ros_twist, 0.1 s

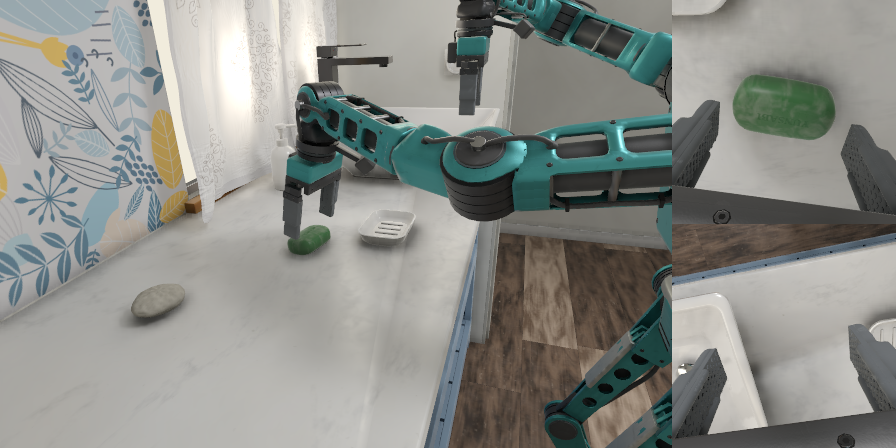R 412 -186 212, 0 0 -100, 0 100 0, 94. L 646 89 57, 20 -5 -98, 21 98 -1, 94. Camera 318 737 371, 36 -84 -41, -93 -37 -6

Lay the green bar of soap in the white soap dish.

right_twist: {linear: {x: 0.000, y: 0.000, z: 0.000}, angular: {x: 0.00, y: 0.00, z: 0.00}}
right_gripper: {position: 0.094}
left_twist: {linear: {x: 0.024, y: -0.001, z: -0.083}, angular: {x: 0.00, y: 0.00, z: 0.00}}
left_gripper: {position: 0.094}
